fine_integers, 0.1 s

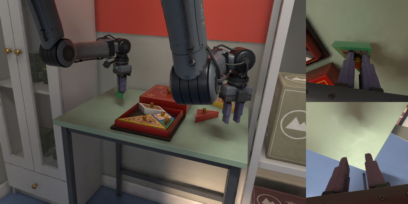R 459 -249 933, 0 0 -100, 81 -59 0, 32. L 472 323 911, 0 1 -100, 25 97 1, 14. Base. Camera -311 -529 1269, 72 60 -35, 65 -76 4
45909,-24882,93339,27987,14244,-41,3152,47202,32253,91093,4031,31121,97,1439,0,0,0

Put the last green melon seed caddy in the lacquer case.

45918,-24910,93350,27983,14242,-33,3152,46813,26385,93193,-1162,31370,104,0,-9,6,1
